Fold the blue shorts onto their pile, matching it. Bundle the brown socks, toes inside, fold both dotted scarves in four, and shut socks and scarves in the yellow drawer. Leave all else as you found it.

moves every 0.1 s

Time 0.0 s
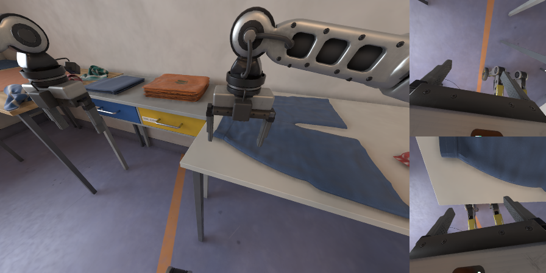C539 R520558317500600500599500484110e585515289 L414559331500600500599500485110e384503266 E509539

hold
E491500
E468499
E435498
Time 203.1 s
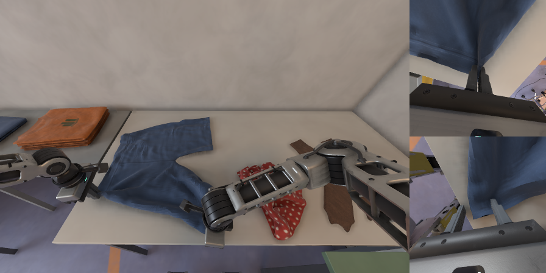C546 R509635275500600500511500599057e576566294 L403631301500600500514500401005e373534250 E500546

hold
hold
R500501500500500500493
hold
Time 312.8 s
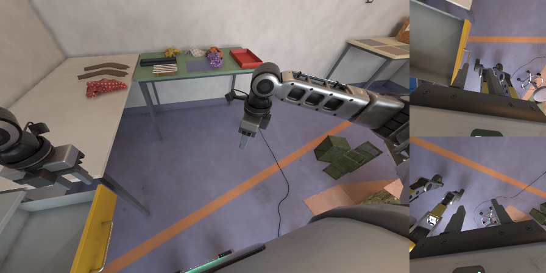C548 R536594328500600500546500589059e602547303 L416594289500600500596500529040e374529229 E483549

B500500467
B500500474
B500500481
L499500499 B500500488
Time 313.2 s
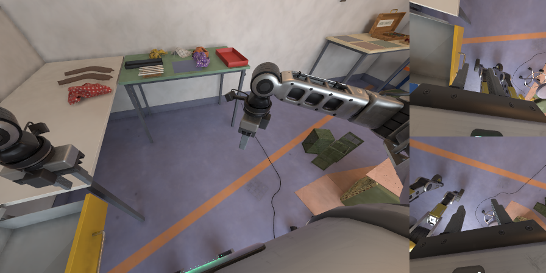C548 R536594328500600500546500589059e603547302 L416594289500600501596500529040e374529231 E483549

R499500500 B500500494
B502500498
B506500500
B512500500
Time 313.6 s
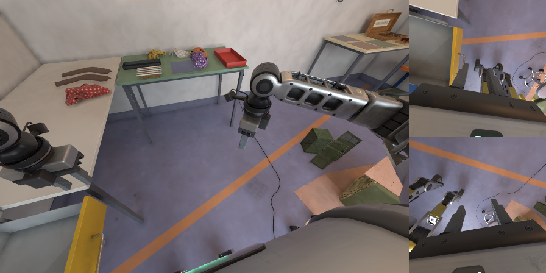C548 R536594328500600500546500589059e603548302 L415594289500600501596500529040e374530230 E483549

B518500500
B524500500
B529500500
B534500500
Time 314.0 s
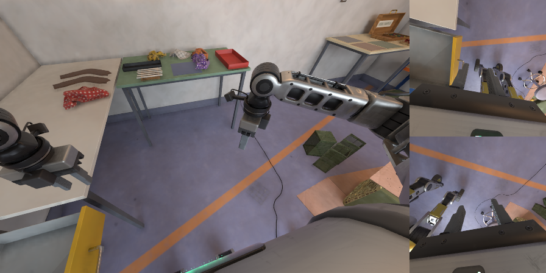C548 R536594328500600500546500589059e603548300 L416594289500600501596500529040e375529229 E483549

B538500500
B543500500
B548500500
B552500500
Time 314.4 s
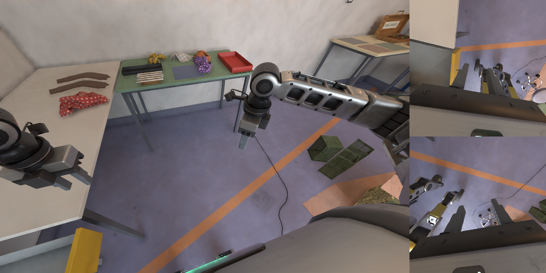C548 R536594328500600500546500589059e603548299 L415594289500600501596500529040e375530228 E483549

B555500500
B559500500
B562500500
B565500500
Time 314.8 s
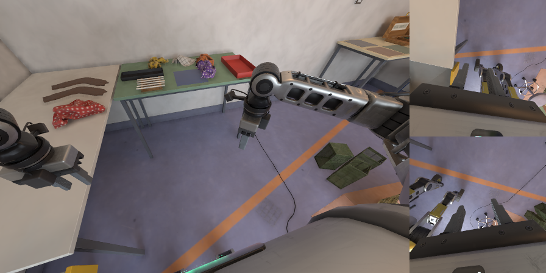C548 R536594328500600500546500589059e604548299 L416594289500600501596500529040e375529227 E483549

B568500499
B570500499
B572500500
B573500500
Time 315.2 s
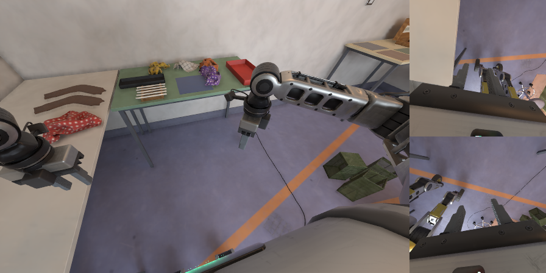C548 R536594328500600500546500589059e604548298 L416594289500600501596500529040e375529227 E483549

B574500500
B574500500
B574500500
B574500500
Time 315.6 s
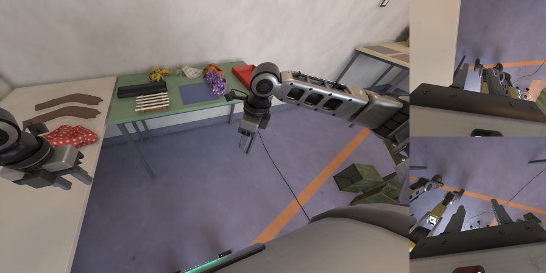C548 R536594328500600500546500589059e604547298 L416594289500600501596500529040e375529226 E483549

B574500500
B572500500
B570500500
B569500500
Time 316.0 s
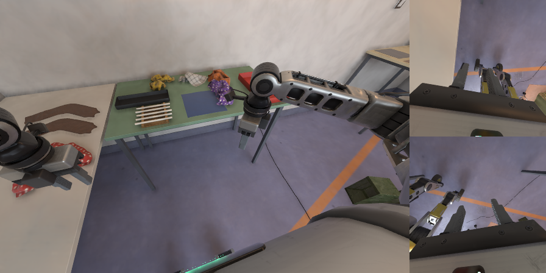C548 R536594328500600500546500589059e603547302 L416594289500600501596500529040e374529230 E483549

B567500499
B564500499
B560500500
B556500500
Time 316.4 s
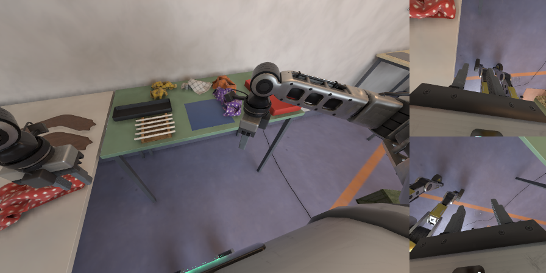C548 R536594328500600500546500589059e604547299 L416594289500600501596500529040e375529227 E483549

B553500500
B549500500
B545500500
B540500500
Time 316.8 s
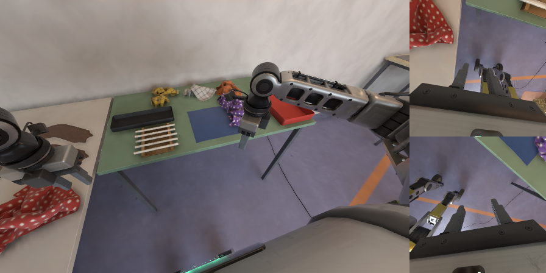C548 R536594328500600500546500589059e603548300 L416594289500600500596500529040e375529228 E483549

B536500500
B531500500
B525500500
B519500500
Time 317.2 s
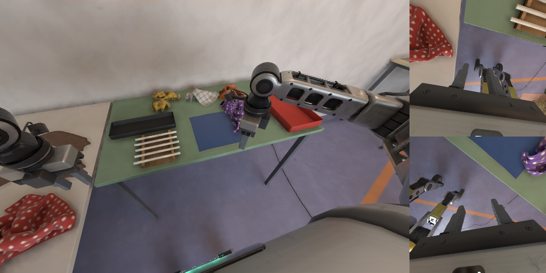C549 R536594328500600500546500589059e603547302 L416594289500600500596500529040e374529230 E483549

B514500500
B509500500
hold
hold
